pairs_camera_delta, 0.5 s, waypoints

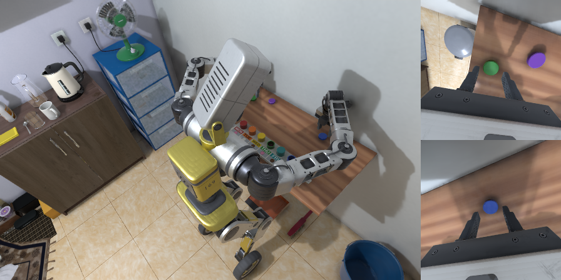R 540 -45 1206, 15 61 78, 53 61 -58, 51. L 242 -266 1449, 16 61 77, 68 50 -54, 51. Base. Camera 1047, -15 -61 -78

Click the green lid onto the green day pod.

R: position x=+0 y=+0 z=+0 | L: position x=+5 y=+19 z=+24 | base forward=+0 left=+0 turn_left=+0.0
